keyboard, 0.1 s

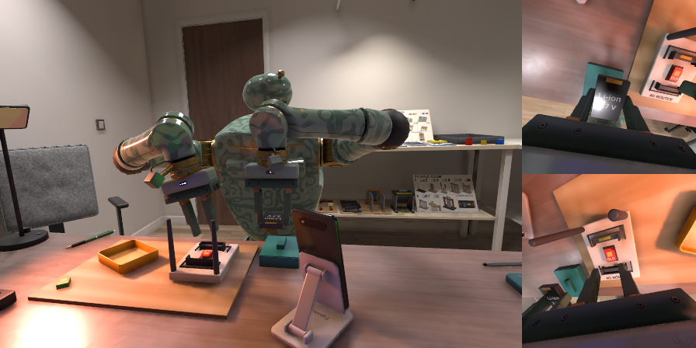R -129 215 575, 25 97 -4, -94 25 23, 33. L 19 205 593, -1 100 -1, -98 -1 19, 49. Base. Camera 301, -1 17 98, 100 4 0

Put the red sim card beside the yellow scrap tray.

R> f7 s4 i1 q1 j4 L> d8 f1 w2 x14
